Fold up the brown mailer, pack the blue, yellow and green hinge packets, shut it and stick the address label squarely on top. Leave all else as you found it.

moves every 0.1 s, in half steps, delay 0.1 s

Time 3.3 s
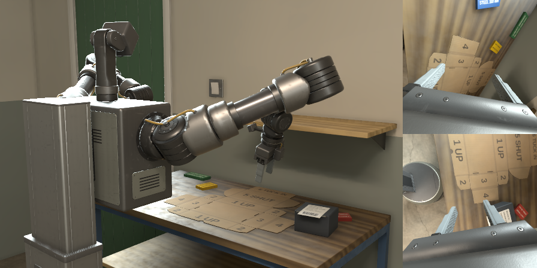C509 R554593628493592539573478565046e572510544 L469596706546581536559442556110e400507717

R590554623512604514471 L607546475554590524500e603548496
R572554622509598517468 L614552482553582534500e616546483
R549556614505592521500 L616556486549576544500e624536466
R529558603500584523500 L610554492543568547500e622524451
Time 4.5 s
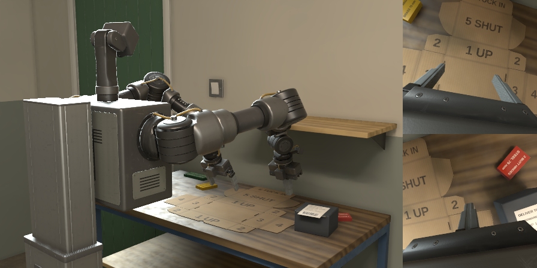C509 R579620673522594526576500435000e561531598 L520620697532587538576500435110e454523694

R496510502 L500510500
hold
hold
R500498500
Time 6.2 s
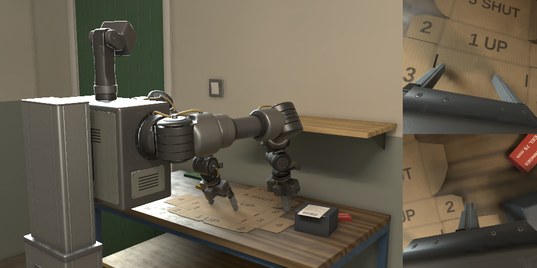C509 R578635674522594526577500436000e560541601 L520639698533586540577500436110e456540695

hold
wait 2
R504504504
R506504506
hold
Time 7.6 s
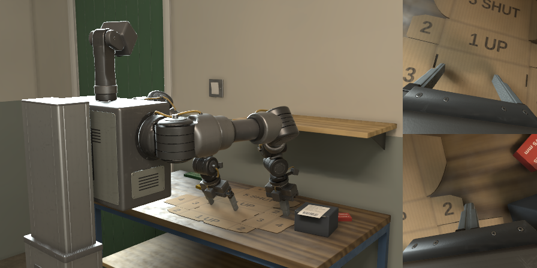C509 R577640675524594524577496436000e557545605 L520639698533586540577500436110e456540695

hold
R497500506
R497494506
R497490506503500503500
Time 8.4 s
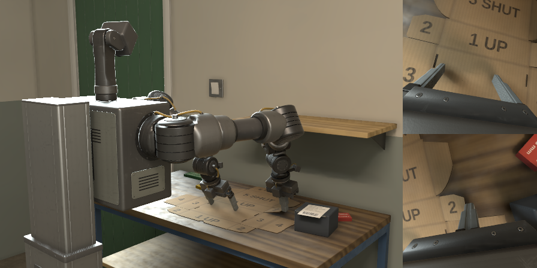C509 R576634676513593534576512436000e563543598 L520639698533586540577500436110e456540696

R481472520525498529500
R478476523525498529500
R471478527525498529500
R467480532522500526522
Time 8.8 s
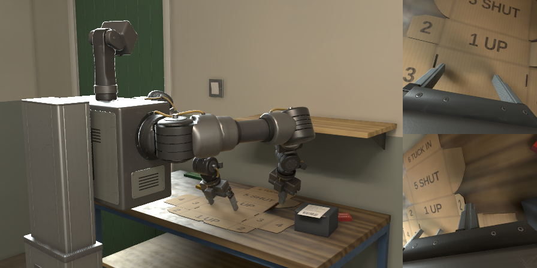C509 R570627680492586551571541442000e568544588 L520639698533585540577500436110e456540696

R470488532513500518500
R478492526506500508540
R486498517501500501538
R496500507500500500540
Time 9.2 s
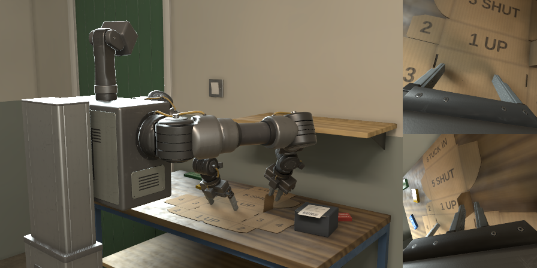C509 R566625684488583555568547444043e568546588 L520639698533586540577500436110e456540695

R506490500500500500532
R510480496499500501527
R510488496491498497500
R506502497484496493509
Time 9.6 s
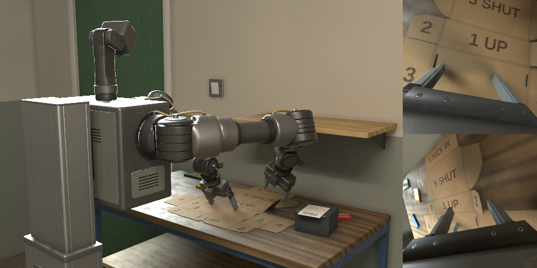C509 R567622683488584553569545443077e569543588 L520639698533586540577500436110e456540695

R501512499481496490500
R500514500480496492491
R501528501480496492500
R500538506479498491470
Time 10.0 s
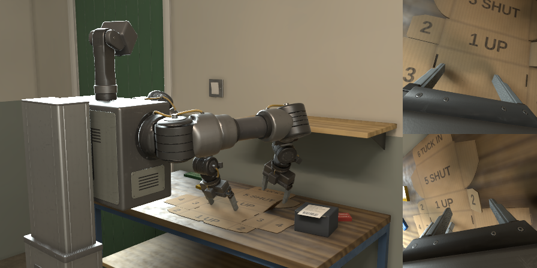C509 R566625683493591541573533440086e564541596 L520639698533586540577500436110e457540695

R495532511479498488500
R489514517479498488462
R488504519477498486500
R486502520476500485469
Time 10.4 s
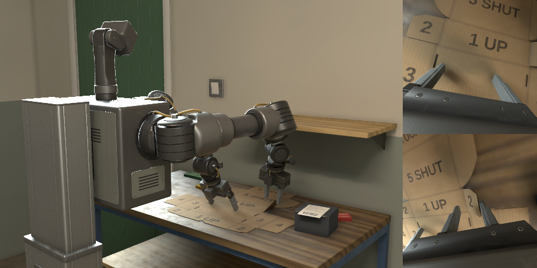C509 R564629685500597526576516437035e553540610 L520639698533586540577500436110e457540695

R486502520477500483500
R486502520478500485500
R493502513486500492500
hold
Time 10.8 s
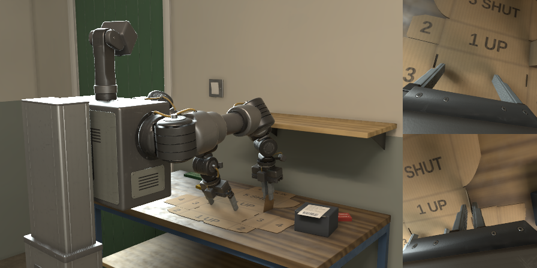C509 R561628688510599512577500436013e539541623 L520639698533586540577500436110e457540695

R504504501
hold
hold
hold
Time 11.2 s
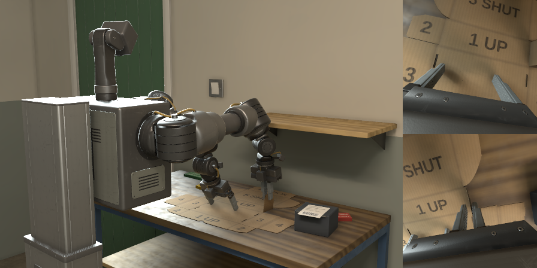C509 R561628688510599512577500436013e538541623 L520639698533586540577500436110e456540695

R502504504
R502506504
hold
hold
hold
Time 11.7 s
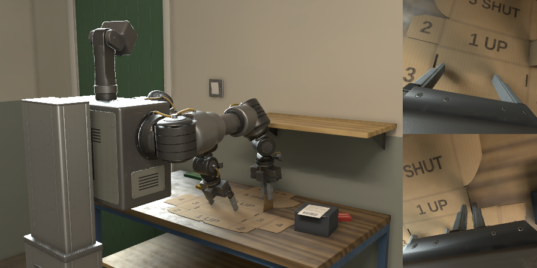C509 R561628688510599512577500436013e538541623 L520639698533586540577500436110e457540695

R503504503500498500495
hold
hold
R503504503500500500497
hold
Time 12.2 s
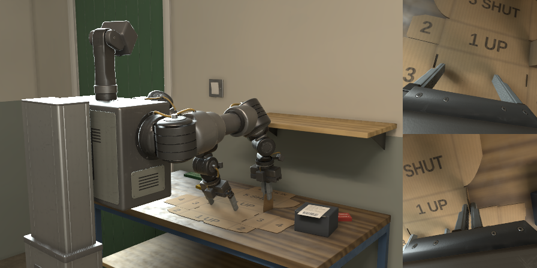C509 R561628688510599512577500437003e538541623 L520639698533586540577500436110e457540695

hold
hold
R504504501499500501497
hold
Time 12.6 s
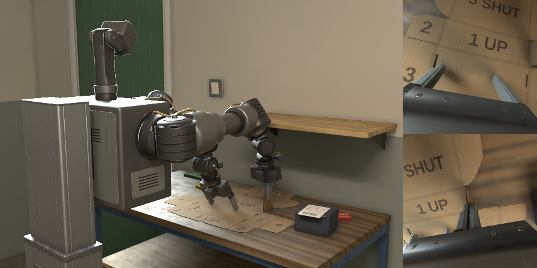C509 R561628688509599512577501437002e539541622 L520639698533586540577500436110e457540695

R503504503499500499500
R503504503499500499504
hold
hold
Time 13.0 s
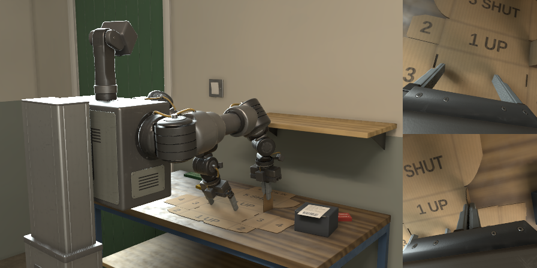C509 R561628688510599512577500436002e538541623 L520639698533586540577500436110e457540695

R497500492501500499500
R487496482504500496500
R475496468504498496500
R468498458504498496500
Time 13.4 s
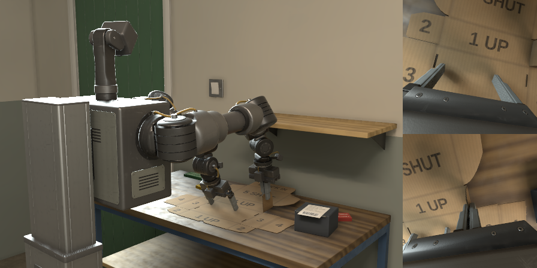C509 R559627685514598517577500436003e546537617 L520639698533586539577500436110e456540695

R462508456504498496500e539482462
R461518454504498496500e530488468
R461532457501496496504
R465542461501496496500
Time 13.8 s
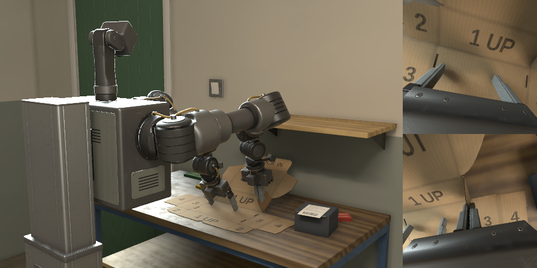C509 R551629676520595524576500436003e553534609 L519639697533586539576500435110e456540696

R472548468501498496500
R481550476501498499500
R488546486499498499500
R496540493
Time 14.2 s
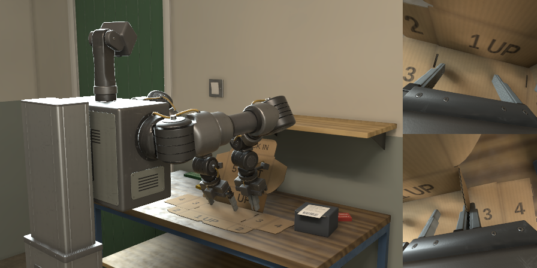C509 R548635672522594527577501436003e556538607 L519639697533586539576500435110e456541695

R499536499
R500536500
R503536503
R504536504
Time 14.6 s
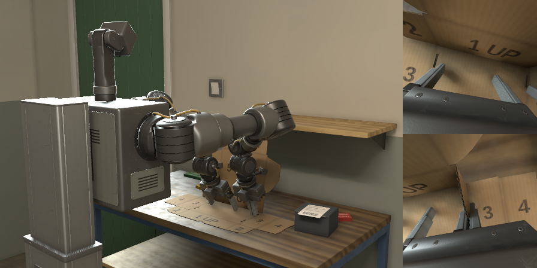C509 R547639670522594527577500436003e556541607 L519639697534586540576500435110e456541695

R503534503
R501536501
R500538500
hold
hold
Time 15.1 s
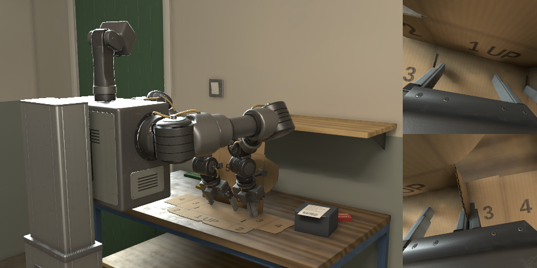C509 R547639670523594527577500436003e556542607 L519639697534585540576500435110e456541695

L494492497492498509481
L488464486486498512460
L481456454480488512462
L467476419473476513460
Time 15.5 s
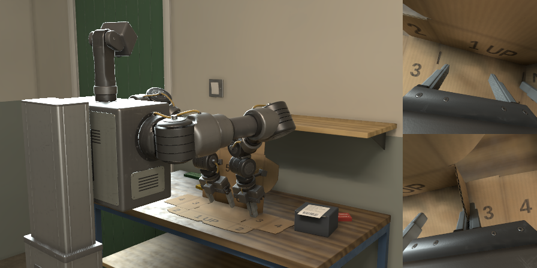C509 R547639670523594527577500436003e556542607 L515632690526591532580498440071e456535696

L461498399472468515469e521490476
L461506393471466516462
L460508392471466516500
L460508389471466516466
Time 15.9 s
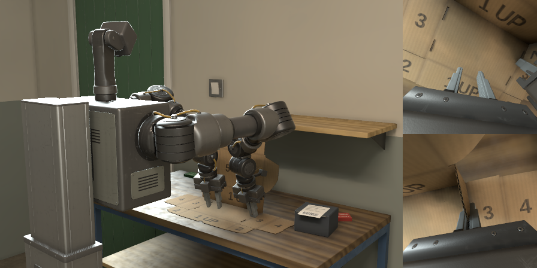C509 R547639670523594527577500436003e556542607 L508632670512597519591497458025e459535691

L458508391471466516500
L463512398471466516500e512514487
L470532436475472515500e507514493
L483550478482482513500e501526501
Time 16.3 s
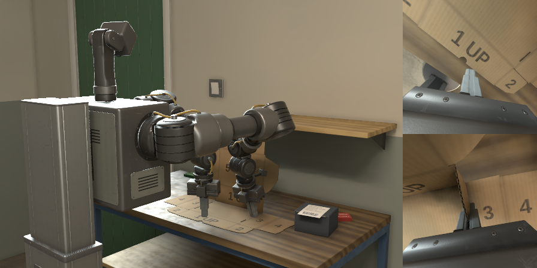C509 R547639670523594527577500436003e556542607 L499635650500600502598500480000e462539689

L496542502489490509500
L507522510
L513508515
L514504517
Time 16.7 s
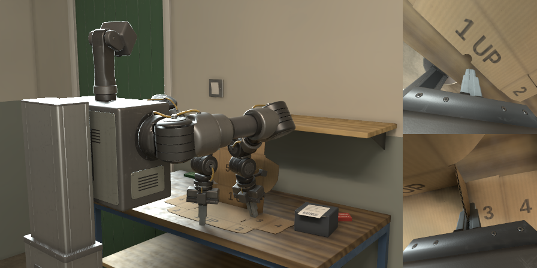C509 R547639670523594527577500436003e556542607 L499640650497600497599503484000e462543689

L512502514
L507500510
L506494508
L506490508499500499500
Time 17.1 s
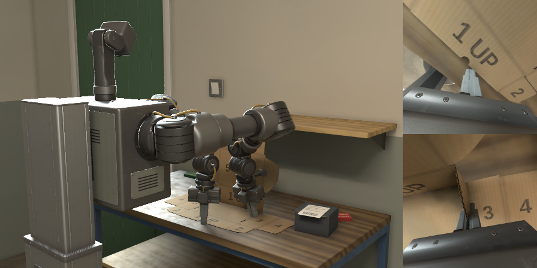C509 R547639670523594527577500436003e556542607 L500639651496600496599503484000e462542689

L509482511497500497500
L510476513494500494500
L514468517493500490500
L517466519491500489500
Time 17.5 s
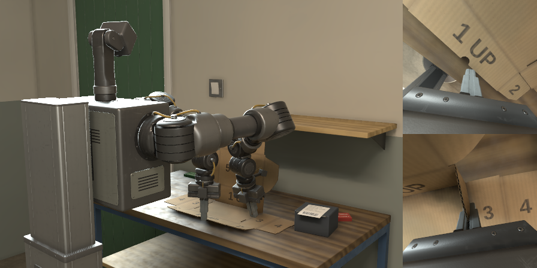C509 R547639670523594527577500436003e556542607 L500635652500600492599499484000e459540693

L523464525491498486500
L522470524491500489500
L514484517494500494500
L509496508
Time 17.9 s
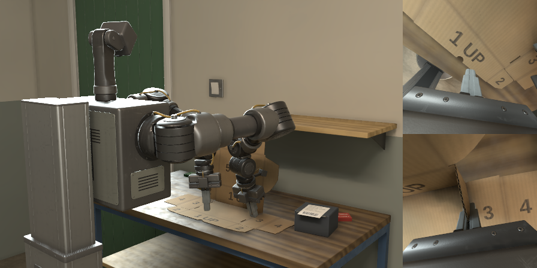C509 R547639670523594527577500436003e556542607 L503628656507599487598491485000e453536698

L507502504499500499500
hold
hold
hold
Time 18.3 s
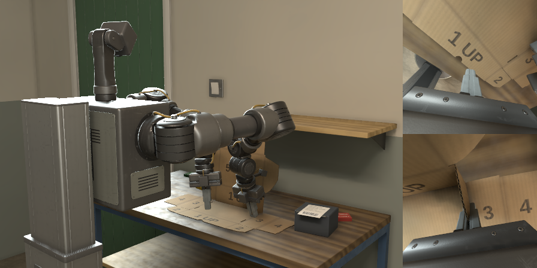C509 R547639670523594527577500436003e556542607 L504628656508599487598490485000e453537699

hold
L506506506
L507508507
L507508507
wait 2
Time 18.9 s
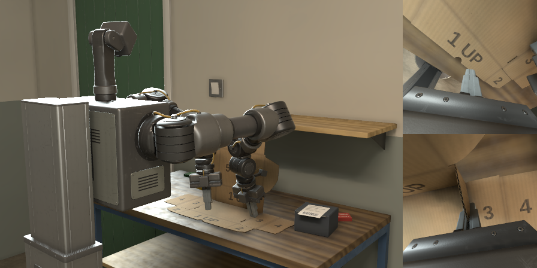C509 R547639670523594527577500436003e556542607 L504628656508599487598490484000e453537699

L501506501500500503500
L488512489506500508500
L477522475512500514500
L477532469513500515500
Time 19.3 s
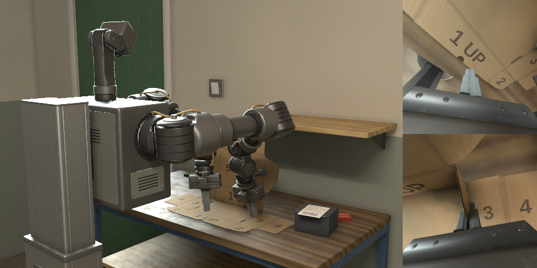C509 R547639670523594527577500436003e556542607 L501630653503600491599496484000e456537695

L483540478512500514500
L493548493
L503550506502500504500
L507538510
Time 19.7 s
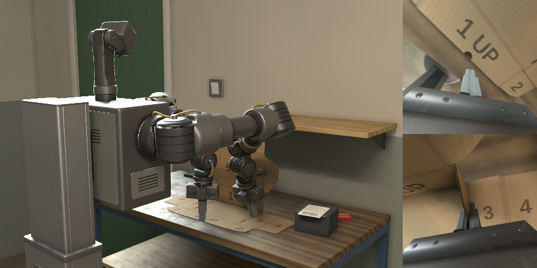C509 R547639670523594527577500436003e556542607 L498639650497600497599503484000e461543690

L512520511
L514508514
L516506518
L514506517
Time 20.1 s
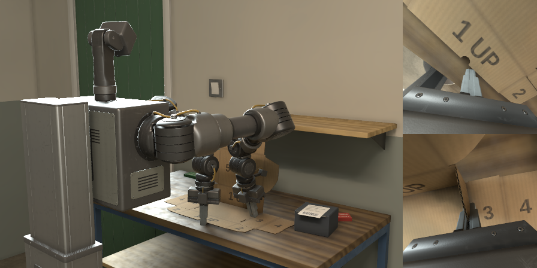C509 R547639670523594527577500436003e556542607 L500641651496600496599503484000e462544689

hold
hold
L512506514
L513506515
L513504515e501490499
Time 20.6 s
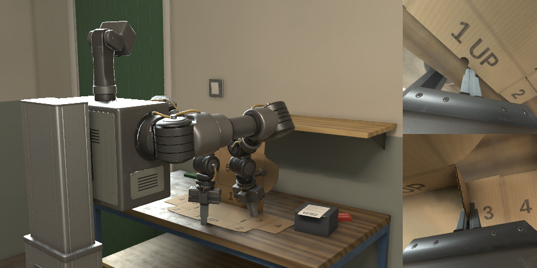C509 R547639670523594527577500436003e556542607 L500641651495600496599504484000e462544689

L513502515
L514500514
L514496514
L514490514501500496500
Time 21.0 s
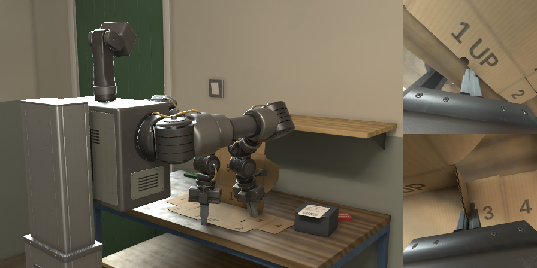C509 R547639670523594527576500436003e556542607 L500640652495600496599504484000e462543689

L514486514500500494500
L516484515498498493500
L516482515496498493500
L517478517494498492500
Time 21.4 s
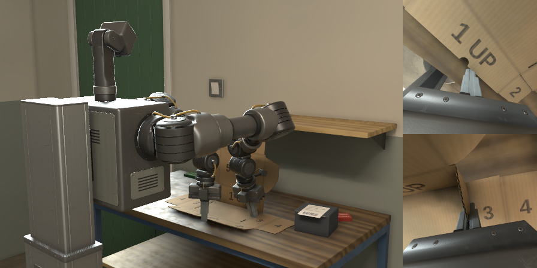C509 R547639671523594527576500436003e556542607 L501636653498600493599501484000e460541691

L522472521494500489500
L526468528491500486500
L529468531491500486500
L523480525496498490500
